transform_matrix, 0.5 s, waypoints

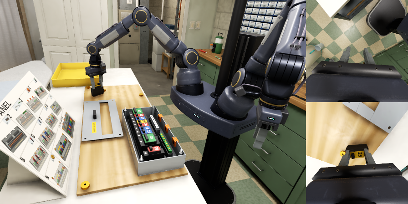R 516 -456 77, 0 0 -100, 95 30 0, 43. L 263 397 184, 0 0 -100, -82 -57 0, 41. Base. Camera 792 628 532, -47 -76 -45, -86 51 6
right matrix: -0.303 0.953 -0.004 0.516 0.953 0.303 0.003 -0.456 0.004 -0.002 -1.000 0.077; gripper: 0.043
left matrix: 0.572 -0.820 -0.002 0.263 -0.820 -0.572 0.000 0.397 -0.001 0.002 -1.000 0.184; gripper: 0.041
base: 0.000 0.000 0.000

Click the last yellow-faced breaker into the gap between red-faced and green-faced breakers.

right matrix: -0.320 0.947 -0.004 0.516 0.947 0.320 0.003 -0.451 0.004 -0.002 -1.000 0.126; gripper: 0.033
left matrix: 0.572 -0.820 -0.002 0.263 -0.820 -0.572 -0.001 0.397 -0.001 0.002 -1.000 0.184
